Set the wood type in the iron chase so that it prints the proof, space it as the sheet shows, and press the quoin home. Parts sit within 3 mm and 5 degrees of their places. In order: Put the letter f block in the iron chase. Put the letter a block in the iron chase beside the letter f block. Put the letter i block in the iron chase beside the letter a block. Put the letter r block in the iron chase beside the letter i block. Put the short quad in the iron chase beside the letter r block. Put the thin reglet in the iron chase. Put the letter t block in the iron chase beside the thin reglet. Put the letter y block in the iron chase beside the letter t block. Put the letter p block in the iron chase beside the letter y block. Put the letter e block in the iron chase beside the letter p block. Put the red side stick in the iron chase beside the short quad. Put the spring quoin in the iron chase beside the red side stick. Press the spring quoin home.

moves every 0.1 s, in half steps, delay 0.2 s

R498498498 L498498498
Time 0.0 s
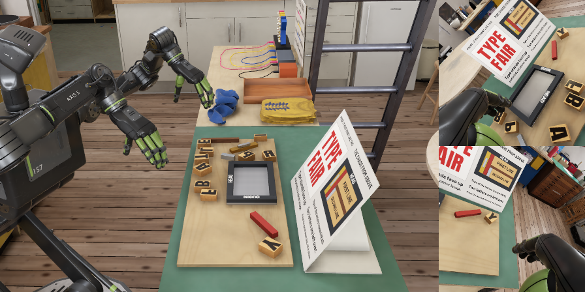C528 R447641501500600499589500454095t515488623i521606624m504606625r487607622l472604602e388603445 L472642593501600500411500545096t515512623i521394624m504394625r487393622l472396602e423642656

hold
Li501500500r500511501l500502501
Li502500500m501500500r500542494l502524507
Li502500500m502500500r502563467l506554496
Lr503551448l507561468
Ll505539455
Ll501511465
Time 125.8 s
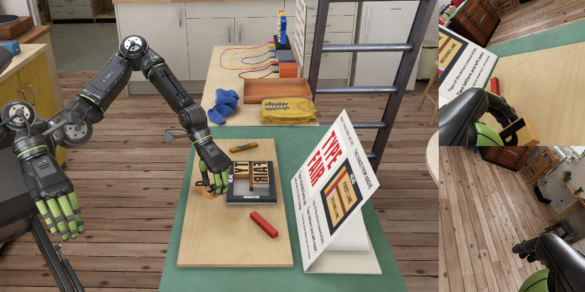C528 R415641438500600500565500424095t515488623i521606624m504606625r487607622l472604602e340603410 L489686528500600501435500576031t515477624i523431625m506431625r490457556l478458551e430602598

hold
hold
hold
hold
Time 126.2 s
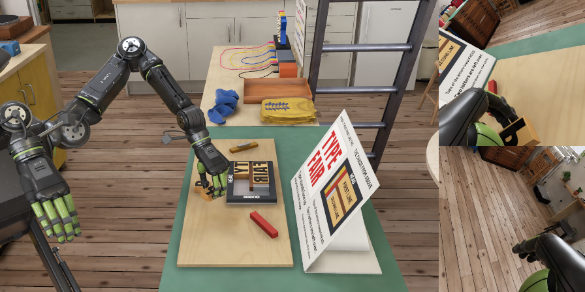C528 R414641437500600499565500424095t515488623i521606624m504606625r487607622l472604602e338603407 L489686527500600500435500576031t515477624i523431625m506431625r490457556l478458551e429602595

hold
hold
hold
R498498500
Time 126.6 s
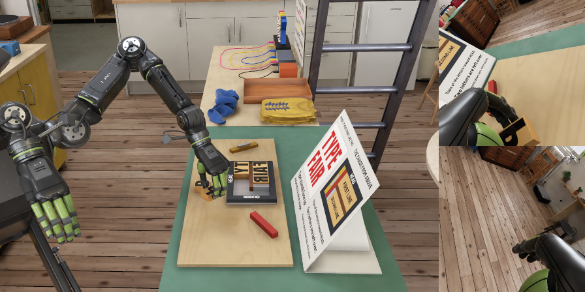C528 R414641436500600500565500424095t515488623i521606624m504606625r487607622l472604602e338603407 L489686527500600500435500576031t515477624i523431625m506431625r490457556l478458551e429602595

Le499516512
Le500532522
Le500538524
Le500538522
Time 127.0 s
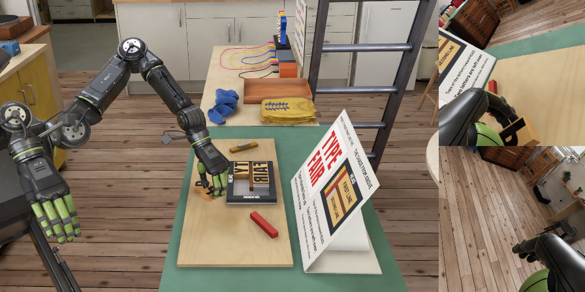C528 R414641436500600499565500424095t515488623i521606624m504606625r487607622l472604602e338603407 L489686527500600500435500576031t515477624i523431625m506431625r490457556l478458551e429603596

Le500534516
hold
hold
hold
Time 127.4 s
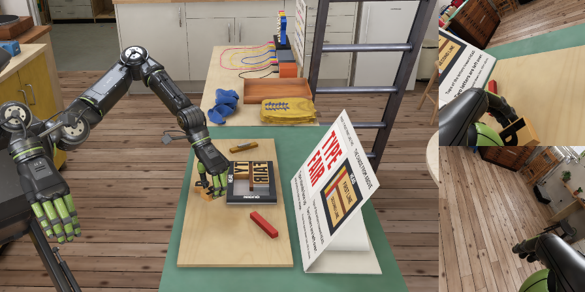C528 R414641436500600499565500424095t515488623i521606624m504606625r487607622l472604602e338603407 L489686527500600500435500576031t515477624i523431625m506431625r490457556l478458551e429611600

hold
hold
Le501486492
Le501476486
L498496500500498500500
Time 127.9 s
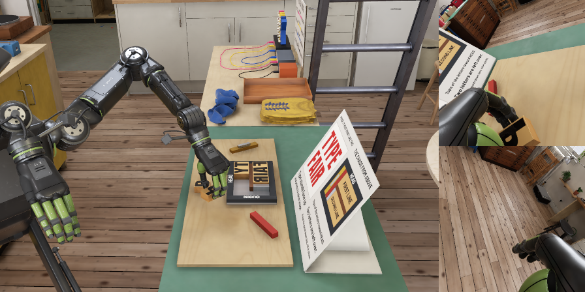C528 R414641436500600499565500424095t515488623i521606624m504606625r487607622l472604602e338603407 L489686527500600500435500576031t515477624i523431625m506431625r490457556l478458551e429611600

L503494506500480500500
L510494517500460500500
L514492521500448500500
L514492521500444500500
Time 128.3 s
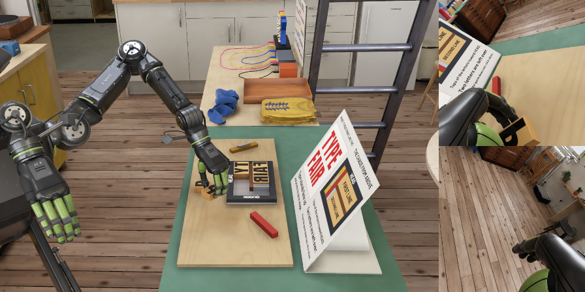C528 R414641436500600499565500424095t515488623i521606624m504606625r487607622l472604602e338603407 L490686529500600500427500568031t515477624i523431625m506431625r490457556l478458551e428606598

L518492524500440500500
L521492528500430500500
L523494530502424500500
L523496530502424500500
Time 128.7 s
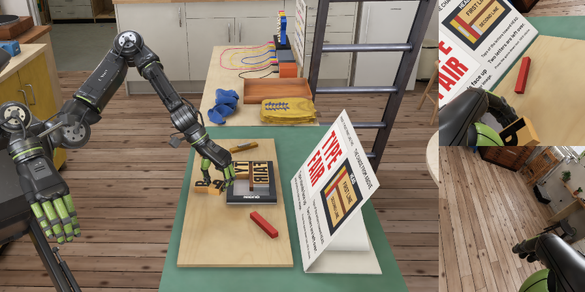C528 R414641436500600499565500424095t515488623i521606624m504606625r487607622l472604602e338603407 L494684534500600500405500531031t515477624i523431625m506431625r490457556l478458551e428597592

L523496530502424500500e532508479
L521498530500424500500e537510473
L521502530500424500500e541516474
L521504532502424500500e545522472
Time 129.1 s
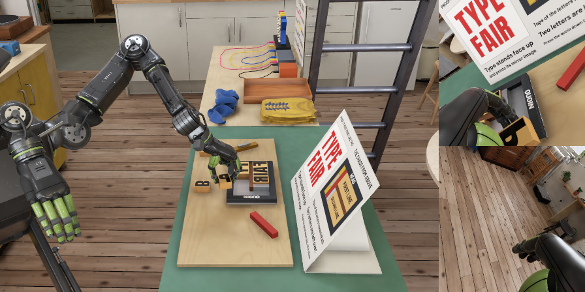C528 R414641436500600499565500424095t515488623i521606624m504606625r487607622l472604602e338603407 L499684541500600500403500474031t515477624i523431625m506431625r490457556l478458551e433599589

L523504532502424500500e545524470
L523506532502424500500e543526468
L521508532500424500500e541530468
L521510532500424500500e539530466
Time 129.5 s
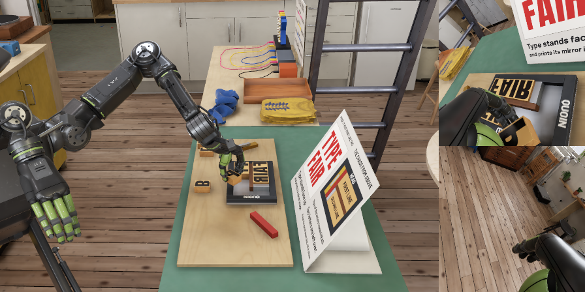C528 R414641436500600499565500424095t515488623i521606624m504606625r487607622l472604602e338603407 L504685548500600500433500426031t515477624i523431625m506431625r490457556l478458551e442603583

L519508530502430500500
L516508524502442500500
L510506517500460500500
L503500508500482500500
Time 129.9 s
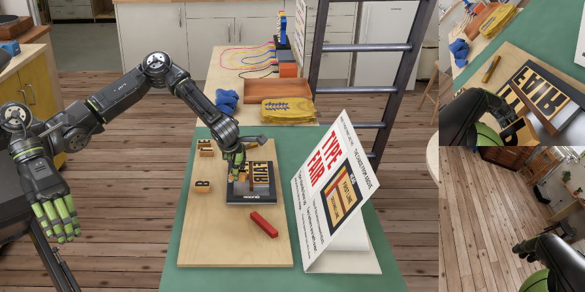C528 R414641436500600499565500424095t515488623i521606624m504606625r487607622l472604602e338603407 L509687554499600500482500402031t515477624i523431625m506431625r490457556l478458551e450609576

L500496502
hold
hold
hold
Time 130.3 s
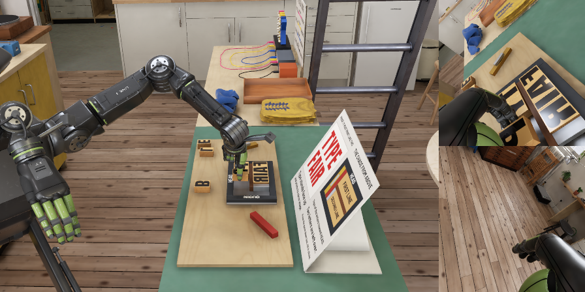C528 R414641436500600499565500424095t515488623i521606624m504606625r487607622l472604602e338603407 L510688556499600500495500400031t515477624i523431625m506431625r490457556l478458551e453611573

hold
hold
L498496502
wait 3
L498498500500498502500
L498502496501498506500
L499506494501498510500
